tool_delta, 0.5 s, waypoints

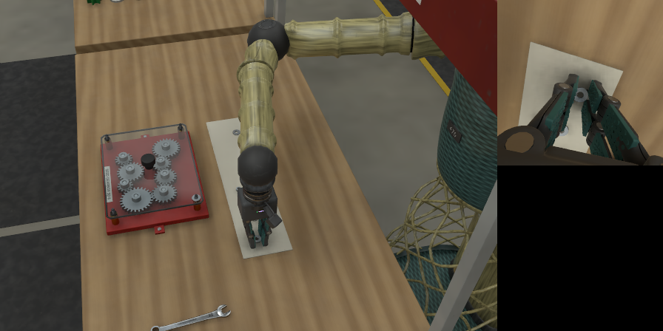R 23 1068 837, 1 100 0, -97 1 -23, 17. Base. Camera 1090, 0 71 71, 100 0 0

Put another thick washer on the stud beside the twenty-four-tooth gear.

R484505449500500500495 B500500500
